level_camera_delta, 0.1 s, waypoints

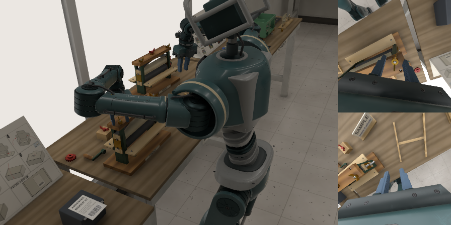R 28 680 1539, -14 99 8, 78 6 62, 28. L -237 746 1205, 0 100 0, -93 0 -36, 46. Base. Camera 986, -3 51 86, 100 5 0

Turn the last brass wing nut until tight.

R499500500501500499500 L499499500500392500500 B500500500
